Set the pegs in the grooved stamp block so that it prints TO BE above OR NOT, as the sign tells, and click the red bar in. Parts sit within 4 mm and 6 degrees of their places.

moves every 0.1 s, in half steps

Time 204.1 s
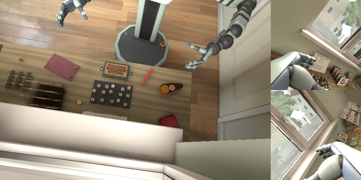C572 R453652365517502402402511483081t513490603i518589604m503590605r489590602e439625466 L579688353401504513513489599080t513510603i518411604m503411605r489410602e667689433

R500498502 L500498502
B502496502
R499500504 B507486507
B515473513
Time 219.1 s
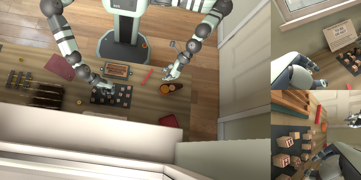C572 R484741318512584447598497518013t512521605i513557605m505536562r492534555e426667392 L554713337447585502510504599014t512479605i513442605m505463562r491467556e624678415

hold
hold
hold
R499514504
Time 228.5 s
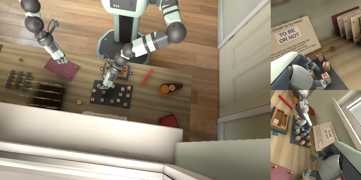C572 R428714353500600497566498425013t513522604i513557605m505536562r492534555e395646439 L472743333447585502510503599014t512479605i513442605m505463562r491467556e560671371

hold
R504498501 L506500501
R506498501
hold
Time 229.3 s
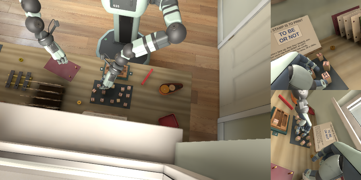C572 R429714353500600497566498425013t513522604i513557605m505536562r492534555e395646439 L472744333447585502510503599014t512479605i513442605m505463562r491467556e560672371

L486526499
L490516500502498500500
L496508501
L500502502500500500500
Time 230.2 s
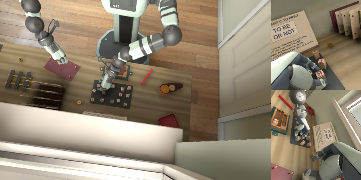C572 R429714353500600497566498425013t513522604i513557605m505536562r492534555e395646439 L469749332447585503509503600010t513476605i513444605m505463562r491467556e557675370

Lt500499500
Lt500494498i500504499r500500499
Lt501490497i501508498m500500498r500500498
L504494501t501487497i502511497m500500497r500500497
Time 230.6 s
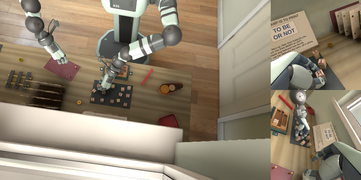C572 R429714353500600497566498425013t513522604i513557605m505536562r492534555e395646439 L469749332447585503509503600006t513473604i513446605m505463562r491467555e557675370

L504478501t501489497
L503460505t501490497m500500497r500500498
L511444517r500500498
L521440533498502500500m500500497r500500498
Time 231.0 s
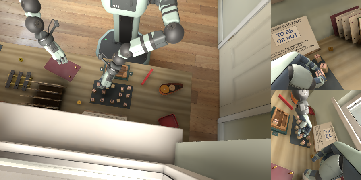C572 R429714353500600497566498425013t513522604i513557605m505536562r492534555e395646439 L470742333447585503509503600004t513472604i513447605m505463558r491466552e558670371

L533460554r500500498
L544484571
L550496579m500500498r500499498e543488509
L550498579500502500500
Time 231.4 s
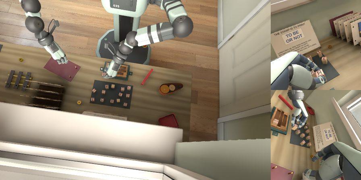C572 R429714353500600497566498425013t513522604i513557605m505536562r492534555e395646439 L477737345447585502510504599004t513472604i513447605m505463556r491466550e567664374

L545502573
L541504566m500499498r500499498
L532506552
L521508535
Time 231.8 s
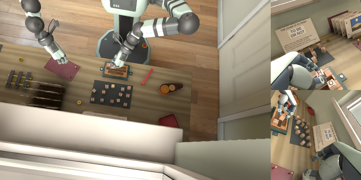C572 R429714353500600497566498425013t513522604i513557605m505536562r492534555e395646439 L487737360447585503511504599005t513472604i513447605m505463554r491465548e571661376

L510506519
L505502507
hold
hold
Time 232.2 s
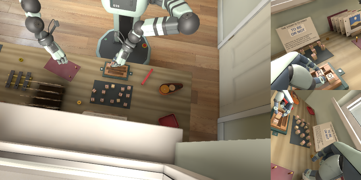C572 R429714353500600497566498425013t513522604i513557605m505536562r492534555e395646439 L489739363447585503511504599005t513472604i513447605m505462553r491465547e571661376

L500510502500498500500
L499520504498494500500
L499520504
L499516504
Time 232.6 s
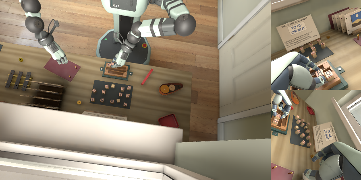C572 R429714353500600497566498425013t513522604i513557605m505536562r492534555e395646439 L488742363448585501508504600005t513472604i513447605m505462553r491465547e568662375

L500512502
L502510502
L502510502
L500510502
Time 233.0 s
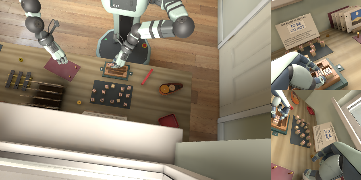C572 R429714353500600497566498425013t513522604i513557605m505536562r492534555e395646439 L488745363448585501508504600005t513472604i513447605m505462553r491465547e567665374

L500510502
L500506502
hold
L502500502
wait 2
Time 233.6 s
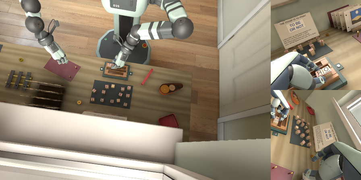C572 R429714353500600497566498425013t513522604i513557605m505536562r492534555e395646439 L488746363448585501508504600005t513472604i513446605m505462553r491465547e566666373

Lt501493498i501508498r500499500
Lt500498499i500503499
Lt500501500i500499500r500501500
Lr500501500
Li500499500
Lt500501500i500499500
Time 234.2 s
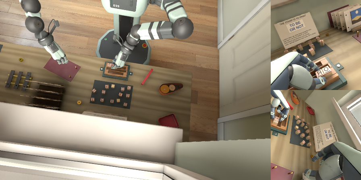C572 R429714353500600497566498425013t513522604i513557605m505536562r492534555e395646439 L488746363448585501508504600007t513474604i513445605m505462553r491465547e566666373

Lt500503500i500497500
hold
Lt500504500m500501503r500500502
Li499500500m500500505r500501504
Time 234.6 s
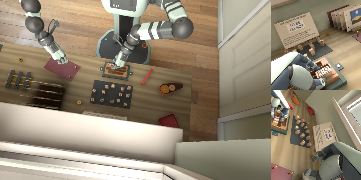C572 R429714353500600497566498425013t513522604i513557605m505536562r492534555e395646439 L488746363448585501508504600012t512477604i513442605m505462554r491465547e566666373

L502496500m500500505r500501505
L502478498t500501500i500501500m500500505r500501505
L504460493m500501504r500500504
L511462468500502502500m500501503r500500503e557498512
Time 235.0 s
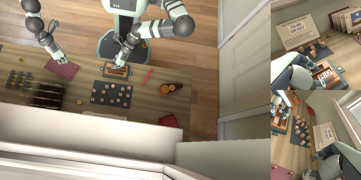C572 R429714353500600497566498425013t513522604i513557605m505536562r492534555e395646439 L488742362448585501508504600013t512478604i513442605m505463560r491466553e568663375

L520474439501504506500m500500502
L527492416502504509500
L528504410502504509500
L523516415501504506500m500500501
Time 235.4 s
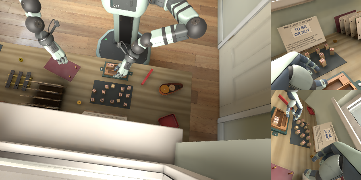C572 R429714353500600497566498425013t513522604i513557605m505536562r492534555e395646439 L492739346444582503511503599013t512478604i513442605m505463562r491466555e584670377

L514520425501502506500
L506522444501502506500
L500520463
L500512484
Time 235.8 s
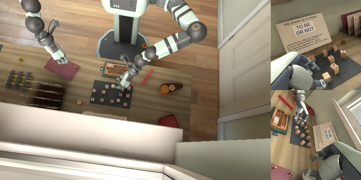C572 R429714353500600497566498425013t513522604i513557605m505536562r492534555e395646439 L494744333441580505513503599013t512478604i513442605m505464562r491466555e586676376

hold
L502498502500500502500
hold
hold
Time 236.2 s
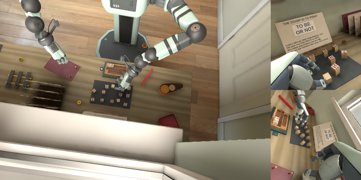C572 R429714353500600497566498425013t513522604i513557605m505536562r492534555e395646439 L494744333440580505513503599013t512478604i513442605m505464562r491466555e586677376

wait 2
L500498502
L500496502
L500496500
hold
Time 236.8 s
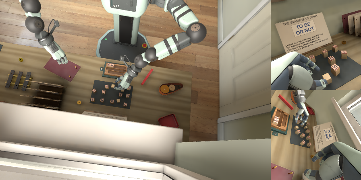C572 R429714353500600497566498425013t513522604i513557605m505536562r492534555e395646439 L493744333440580505513503599013t512478604i513442605m505464562r491466555e586676376

hold
hold
L491514502
L483528502
L483528504
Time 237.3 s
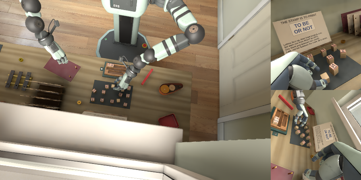C572 R429714353500600497566498425013t513522604i513557605m505536562r492534555e395646439 L491747332440580505513503599013t512478604i513442605m505464562r491466555e583678374

L487518503
L493510503
hold
hold
